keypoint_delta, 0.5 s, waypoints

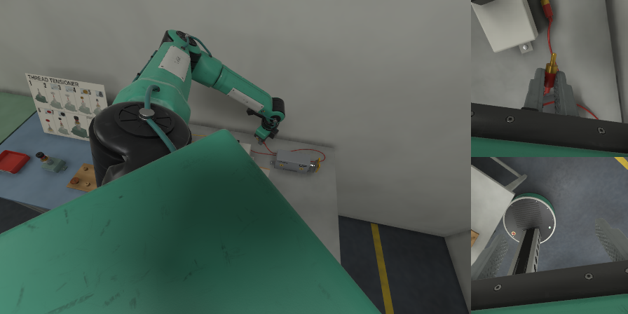R 531 251 -96, 0 100 0, 54 0 -84, 110. L 119 731 584, -11 99 11, 65 -1 76, 13. Base. Head 57 56. Camera 846, 0 83 56, 100 0 0

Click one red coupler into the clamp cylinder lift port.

R500500500 L578503387516501492520501530 B500500500
